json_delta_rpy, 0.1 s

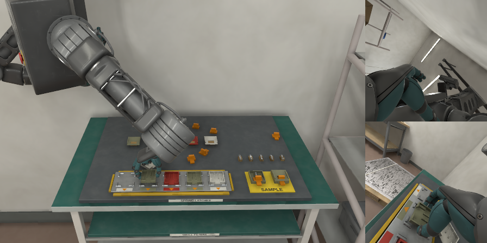R 215 -213 58, 0 0 -100, -87 49 0, 51, tips 15 14 124, 24 79 126, 6 79 125, -10 43 56. L 146 147 518, -40 -20 90, -79 57 -22, 96, tips 15 12 123, 21 -106 124, 4 -106 125, -13 -107 122. Base. Camera -119 -1053 873, 42 73 -54, 87 -50 0

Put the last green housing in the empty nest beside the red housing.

{"right": {"position": {"x": 0.3, "y": -0.8, "z": -3.3}, "grip": 0.37}}
